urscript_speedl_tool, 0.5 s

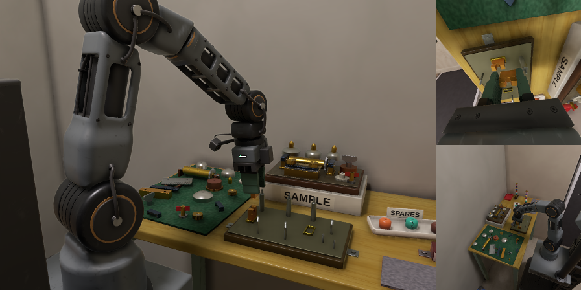R 84 300 776, 12 99 0, 43 -5 90, 29. Base. Camera 1261, 0 25 97, 100 1 0

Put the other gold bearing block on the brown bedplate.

speedl(in_tool([-0.213, -0.038, 0.049, -0.06, -0.11, 0.02]), a=5)
rq_move(191)
set_base([0.000, 0.000, 0.000])
